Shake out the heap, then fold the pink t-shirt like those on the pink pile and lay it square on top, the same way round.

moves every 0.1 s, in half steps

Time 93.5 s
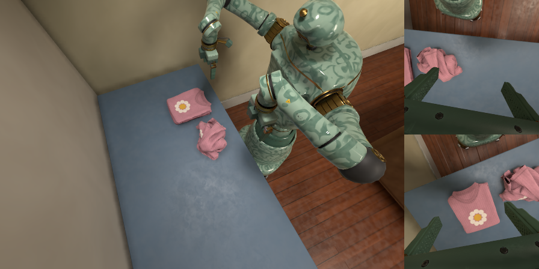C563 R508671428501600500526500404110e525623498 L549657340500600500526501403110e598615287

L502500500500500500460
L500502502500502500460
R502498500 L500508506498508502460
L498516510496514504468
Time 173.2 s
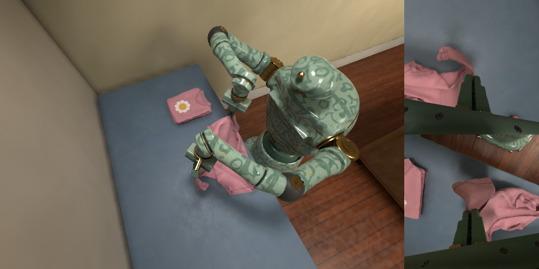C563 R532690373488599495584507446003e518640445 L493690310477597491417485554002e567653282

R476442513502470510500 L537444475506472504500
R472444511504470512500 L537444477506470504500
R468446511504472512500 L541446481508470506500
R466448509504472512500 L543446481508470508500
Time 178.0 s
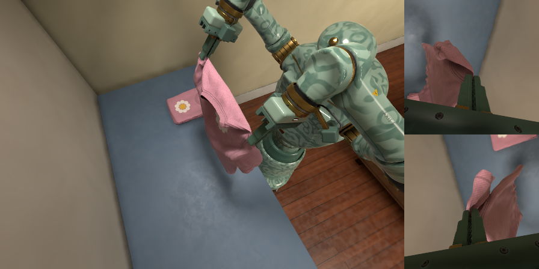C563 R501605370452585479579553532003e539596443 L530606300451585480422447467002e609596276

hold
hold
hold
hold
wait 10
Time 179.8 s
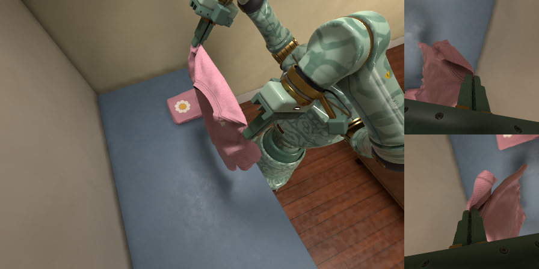C563 R495590368452586479579552532003e543592431 L524591298452585481421448467002e603592287

R512526504 L512528506
R532582515 L534582513
R539598517 L542598515
R536586515 L538586515
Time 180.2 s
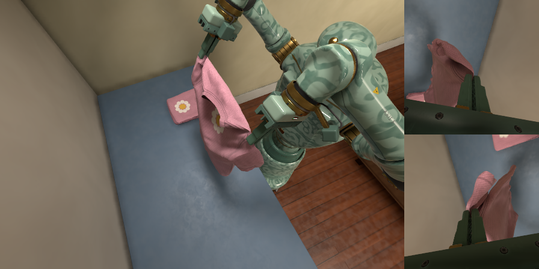C563 R501606370451585479578553532003e539596442 L530607300451585480422447467002e608596277

R510520504 L510520504
R482446493 L480446491
R466404485 L464406487
R465398483 L462398485
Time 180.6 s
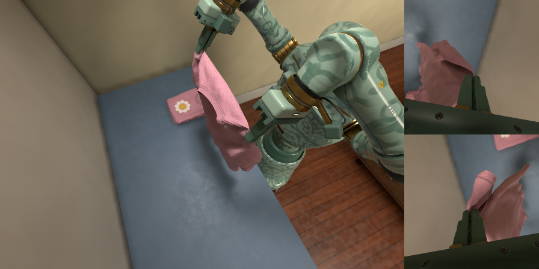C563 R497596369452585479579552532003e541594437 L526596299451585481421448467002e606594281

R478436489 L476434491
R506512502 L506512502
R528572513 L530574511
R537596517500500502500 L540598515
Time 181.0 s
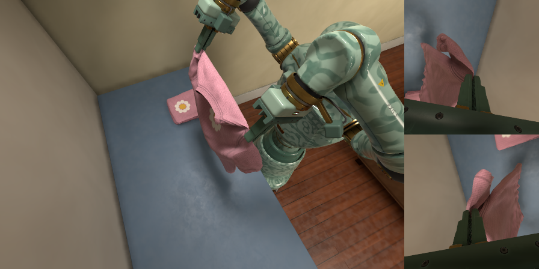C563 R499600369451585480579553532003e541594436 L528601299451585480422447467002e606594282

R539594517 L539592517
R514522506 L514522506
R480432491 L480432491
R476424489 L476426489
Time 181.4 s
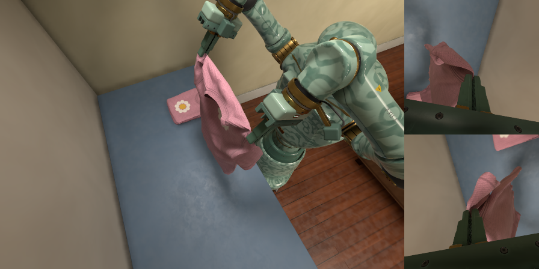C563 R499599369451585479579553532003e540595440 L528599300451585480422447467002e608595278

R502504500 L502504500
R518552509 L518552507
R514536506 L514536506
R506508502
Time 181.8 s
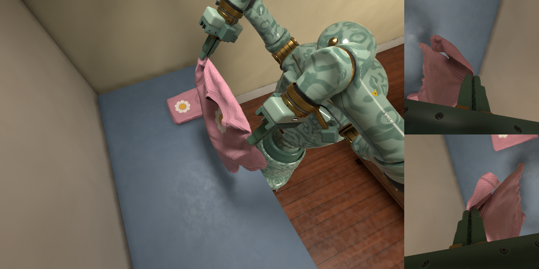C563 R501605370451585479579553532003e539596443 L530606300451585480422447467002e609597276

hold
L502500500
hold
hold
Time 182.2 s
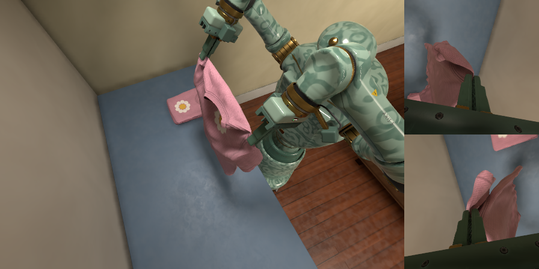C563 R501605370451585479579553532003e539596443 L530606300451585480422447467002e609597276

hold
hold
hold
hold
